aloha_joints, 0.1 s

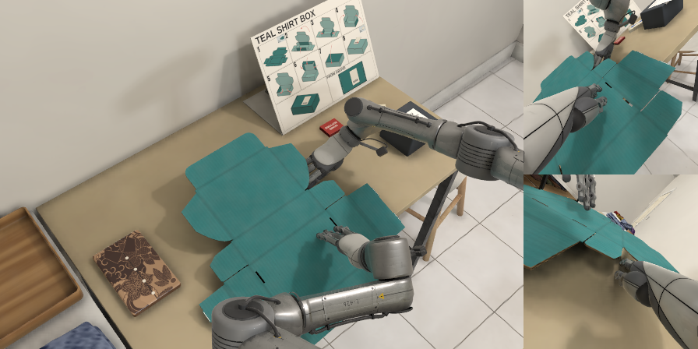R joints 60 28 -51 31 113 -62 -95, 774 -206 -19, 16 15 -97, 8 98 17, 39, tips 31 105 101, 29 155 104, 5 165 110, -19 157 105. L joints 65 28 -97 119 23 -82 103, 495 -50 43, -5 2 -100, -97 23 6, 38, tips 30 -105 101, 29 -155 105, 5 -163 114, -19 -156 105. Torso joints 761. Base. Camera 151 529 1148, 49 -41 -77, -64 -77 1
[1.133, 0.484, -1.686, 2.078, 0.405, -1.438, 1.795, 0.36, 0.030, -0.105, 0.101, 0.029, -0.155, 0.105, 0.005, -0.163, 0.114, -0.019, -0.156, 0.105, 1.047, 0.481, -0.886, 0.546, 1.979, -1.089, -1.661, 0.38, 0.031, 0.105, 0.101, 0.029, 0.155, 0.104, 0.005, 0.165, 0.110, -0.019, 0.157, 0.105, 0.761, 0.000, 0.000, 0.000]

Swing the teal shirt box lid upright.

[1.141, 0.449, -1.666, 2.005, 0.424, -1.415, 1.784, 0.34, 0.030, -0.105, 0.101, 0.029, -0.155, 0.105, 0.005, -0.162, 0.114, -0.019, -0.156, 0.106, 1.047, 0.482, -0.886, 0.548, 1.980, -1.089, -1.660, 0.38, 0.030, 0.105, 0.101, 0.029, 0.155, 0.104, 0.004, 0.165, 0.110, -0.019, 0.157, 0.105, 0.761, 0.000, 0.000, 0.000]
